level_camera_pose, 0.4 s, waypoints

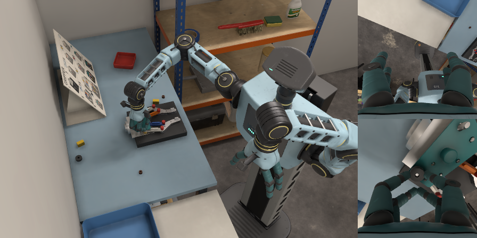R -140 1285 1045, 7 100 -4, 50 0 87, 22, tips 18 -19 130, 19 19 131, -19 6 126, -19 -6 126. L 226 843 530, 0 100 0, -65 0 76, 112, tips 19 66 131, 19 -66 131, -19 -66 131, -19 66 131. Base. Camera 1375, 2 76 65, 100 -2 0
R465821511507600496550500587022t500500500i500500500m500500500r500500500 L557711382500600500435500576112t500500500i500500500m500500500r500500500 B500500500

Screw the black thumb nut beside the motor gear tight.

R461821509499600491600500492007t500512496i500479492m500495498r500504498 L556711383500600500435500576112
